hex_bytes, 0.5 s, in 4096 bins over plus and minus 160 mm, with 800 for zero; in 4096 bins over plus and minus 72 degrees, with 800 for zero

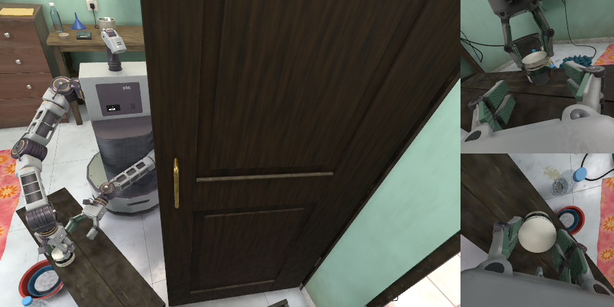R -592 1080 550, 1 100 -1, -99 1 15, 66. L -562 1103 644, -26 23 -94, -96 1 27, 100. Camera 1562, 8 64 76, 99 -12 0

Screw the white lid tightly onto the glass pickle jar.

7FA7E17FE8038097DE8968007FC7FE8018008001BD
